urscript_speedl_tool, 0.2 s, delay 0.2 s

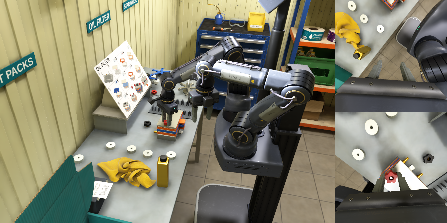R 7 808 1174, -1 100 0, -58 0 82, 34. L 146 638 958, -1 100 0, 94 1 35, 52. Base. Camera 918, 1 54 84, 100 -2 0

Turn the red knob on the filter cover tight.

speedl(in_tool([0.000, 0.000, 0.000, 0.00, 0.00, 0.21]), a=5) # right
rq_move(200) # right
speedl(in_tool([0.000, 0.000, 0.000, 0.00, 0.00, 0.00]), a=5) # left
rq_move(135) # left
set_base([0.000, 0.000, 0.00])
